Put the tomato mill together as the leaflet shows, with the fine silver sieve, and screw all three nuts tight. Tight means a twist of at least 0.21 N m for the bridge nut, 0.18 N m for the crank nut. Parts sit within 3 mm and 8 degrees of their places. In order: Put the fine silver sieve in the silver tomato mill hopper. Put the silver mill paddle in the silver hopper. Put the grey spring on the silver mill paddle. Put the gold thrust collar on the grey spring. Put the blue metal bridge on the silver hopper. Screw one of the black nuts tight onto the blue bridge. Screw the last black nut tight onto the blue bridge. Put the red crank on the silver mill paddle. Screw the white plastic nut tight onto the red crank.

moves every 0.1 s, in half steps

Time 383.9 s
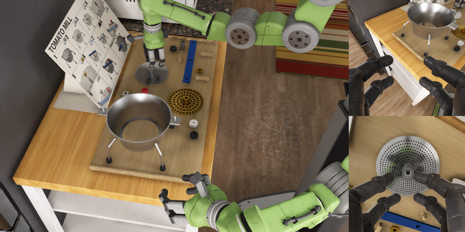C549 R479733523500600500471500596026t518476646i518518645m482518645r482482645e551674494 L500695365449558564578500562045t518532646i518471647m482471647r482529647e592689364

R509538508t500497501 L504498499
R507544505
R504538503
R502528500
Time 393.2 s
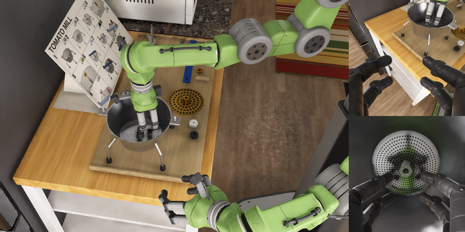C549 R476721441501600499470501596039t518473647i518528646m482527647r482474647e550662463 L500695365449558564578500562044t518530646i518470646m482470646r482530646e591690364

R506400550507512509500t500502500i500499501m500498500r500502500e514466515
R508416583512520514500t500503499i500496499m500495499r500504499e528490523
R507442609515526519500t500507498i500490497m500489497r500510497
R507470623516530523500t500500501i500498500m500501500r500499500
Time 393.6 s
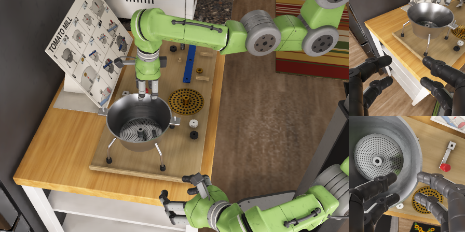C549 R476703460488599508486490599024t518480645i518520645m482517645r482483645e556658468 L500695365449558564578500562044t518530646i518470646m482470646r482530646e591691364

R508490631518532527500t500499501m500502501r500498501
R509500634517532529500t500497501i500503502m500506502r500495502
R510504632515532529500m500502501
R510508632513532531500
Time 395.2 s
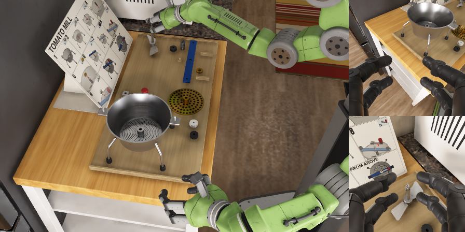C549 R479712557437558552564500577028t518478646i518522647m482522647r482478647e583684483 L500695365449558564578500562044t518530646i518470646m482470646r482530646e591691364

R503500505502502502500
hold
hold
R495510503e495494503 Le506490503
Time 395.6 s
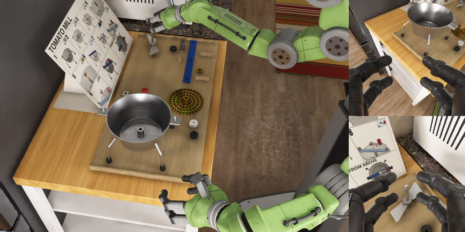C549 R479712557437558552564500577028t518478646i518522647m482522647r482478647e583685483 L500695365449558564578500562044t518530646i518470646m482470646r482530646e591691364

R488522508e489494506
R486528512
R485530514
R488520512
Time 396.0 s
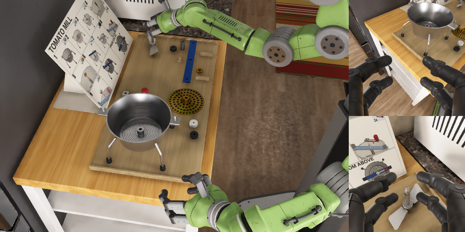C549 R475719559437558552564500577028t518478646i518522647m482522647r482478647e580684485 L500695365449558564578500562044t518530646i518470646m482470646r482530646e591689364

R493514507502500500500
hold
R502500500
hold
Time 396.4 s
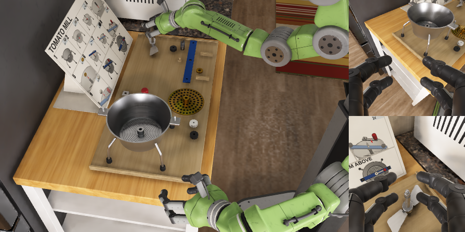C549 R474720560437557553564500577028t518478646i518522647m482522647r482478647e579685486 L500695365449558564578500562044t518530646i518470646m482470646r482530646e592689364

Rt500502500i500497500m500497500r500503500
Rt500505500i500495500m500495500r500505500
Ri500495500m500495500
Rt500505500i500495500m500495500r500505500
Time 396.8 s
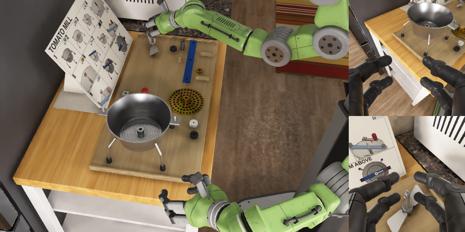C549 R474720560437557553564500577019t518483646i518518647m482518647r482482647e579685486 L500695365449558564578500562044t518530646i518470646m482470646r482530646e591689364

Rt500505500i500495500m500495500r500505500
Rt500505500i500495500m500495500r500505500
Rt500505500i500495500m500495500r500505500
Rt500505500i500495500m500495500r500505500
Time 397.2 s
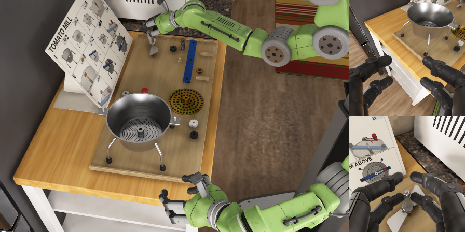C549 R474720560437557553564500577007t518489646i518512647m482512647r482488647e579685486 L500695365449558564578500562044t518530646i518470646m482470646r482530646e591689364

Rt500505500i500495500m500494500r500505500
Rt500505500i500495500m500499500r500501500
Rt500504500i500495500m500500499r500500499
Rt500504498i500493497m500490496r500510496
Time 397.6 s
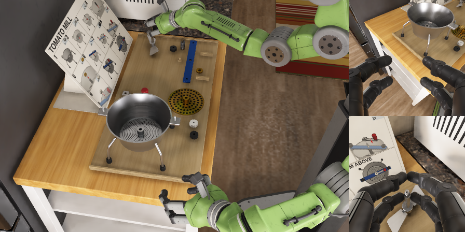C549 R474720560437557553564500577000t518494647i518507647m482512647r482488647e579685486 L500695365449558564578500562044t518530646i518470646m482470646r482530646e591689364

Rt500510494i500483490m500478490r500521490
Rt500518489i500473483m500469483r500530483
Rt500519488i500472481m500467480r500532481
Rr500532481
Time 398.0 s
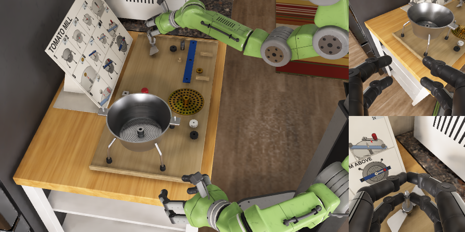C549 R474720560437557553564500577000t518495645i518505645m482510646r482490646e579685486 L500695365449558564578500562044t518530646i518470646m482470646r482530646e591689364

Ri500473482
R502498498
R503498496
hold
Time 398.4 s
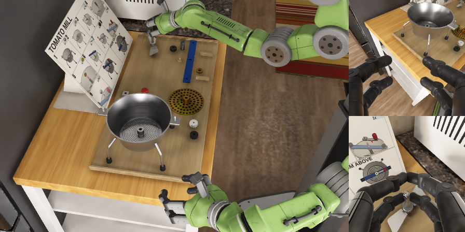C549 R474720560437557553564500577000t518495645i518505645m482510646r482490646e579685486 L500695365449558564578500562044t518530646i518470646m482470646r482530646e591689364

hold
hold
hold
R504476501
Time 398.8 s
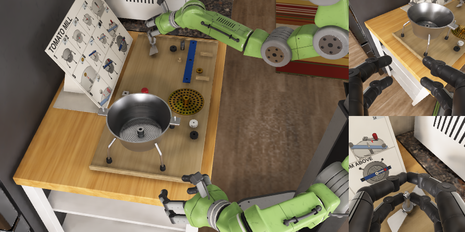C549 R474720560437557553564499577000t518495645i518505645m482510646r482490646e579685486 L500695365449558564578500562044t518530646i518470646m482470646r482530646e591689364

R502450498
R502418490500498500500
R502398476498494498500
R501394449497486493500
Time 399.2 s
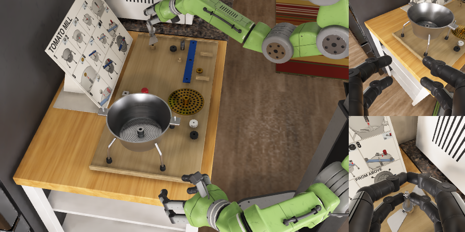C549 R474702556436558551562499579000t518495645i518505645m482510646r482490646e580681485 L500695365449558564578500562044t518530646i518470646m482470646r482530646e591689364

R499406423494478489500
R497434400494470487500
R497456388495466485500e506484487
R497470380492464486500e506494487
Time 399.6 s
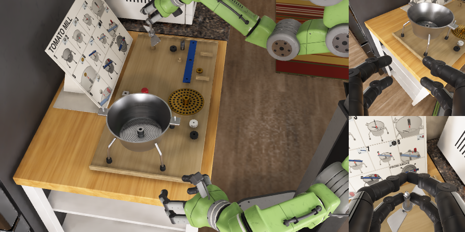C549 R474690534433566534543497590000t518495645i518505645m482510646r482490646e581676483 L500695365449558564578500563044t518530646i518470646m482470646r482530646e591689364

R495474377492462488500e502504490 Le498498500
R497478378493460491500e500506490 Le500496500
R497478378493460493500
R497478378492458497500
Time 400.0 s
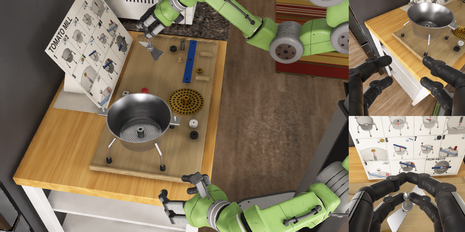C549 R473686508431571513517499599000t518495645i518505645m482509646r482490646e582676480 L500695365449558564578500562044t518530646i518470646m482470646r482530646e592689364

R497478378494458499500
R499484376494460501500
R498486374493460503500
R497492376493458505500
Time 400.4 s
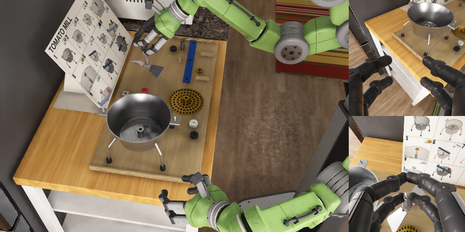C549 R472683481429570490488502599000t518495645i518505645m482509646r482490646e584675478 L500695365449558564578500563044t518530646i518470646m482470646r482530646e592689364

R497494376495458507500
R497500376494460511500
R497504376494462513500
R497506378495462515500
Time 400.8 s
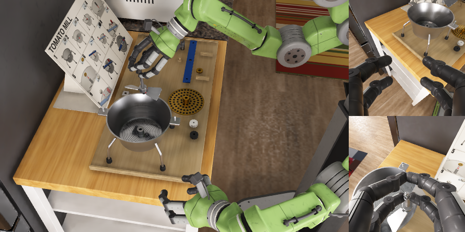C549 R471683454430564468461503592000t518495645i518505645m482509646r482490646e584676476 L500695365449558564578500563044t518530646i518470646m482470646r482530646e592689364

R498512382495464517500
R499542415496474513500
R500570451497486508500
R501570482497494504500
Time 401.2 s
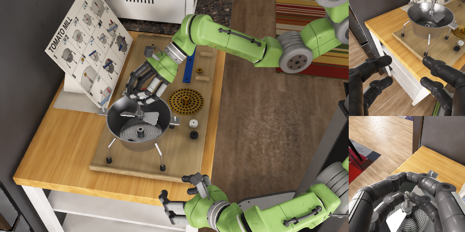C549 R470693438431558456447501585000t518495645i518505645m482509646r482490646e585681475 L500695365449558564578500563044t518530646i518470646m482470646r482530646e592689364

R503552496
R504526501
hold
hold
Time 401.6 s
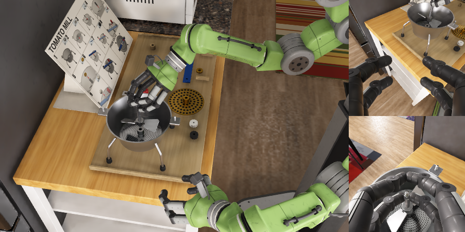C549 R470698438431557455446501584000t518495645i518505645m482509646r482490646e587683475 L500695365449558564578500562044t518530646i518470646m482470646r482530646e592689364

hold
hold
hold
hold
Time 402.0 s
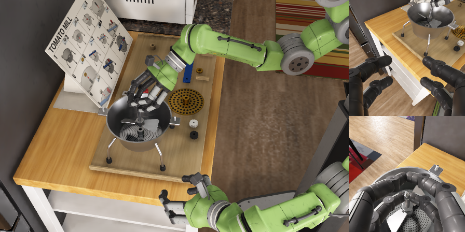C549 R470698438431557455447501584000t518495645i518505645m482509646r482490646e587683475 L500695365449558564578500563044t518530646i518470646m482470646r482530646e592689364

hold
hold
R502506500500496498500
R502514500502494498500
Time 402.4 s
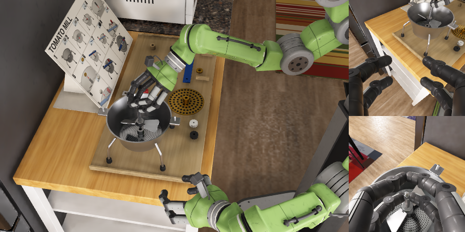C549 R470699438433558454445502584000t518495645i518505645m482509646r482490646e587683475 L500695365449558564578500563044t518530646i518470646m482470646r482530646e592689364

R500518500502496498500
R502518500502498498500
R502516500
R502516502
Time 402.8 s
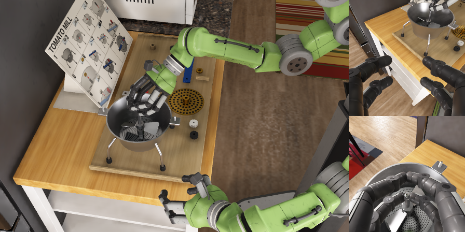C549 R470702438433559454444501583000t518495645i518505645m482509646r482490646e586684475 L500695365449558564578500562044t518530646i518470646m482470646r482530646e592689364

R504522503
R504528503m500468481
R504528501
hold
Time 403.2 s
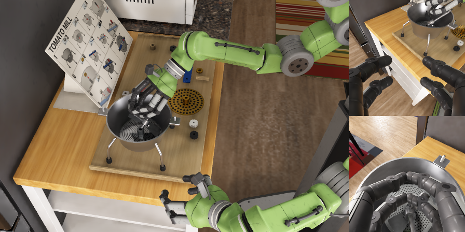C549 R470706438434559454444501583000t518495645i518505645m482505644r482495644e587685475 L501695365449558564578500563044t518530646i518470646m482470646r482530646e592689364

Rm500473483r500526484
hold
hold
hold
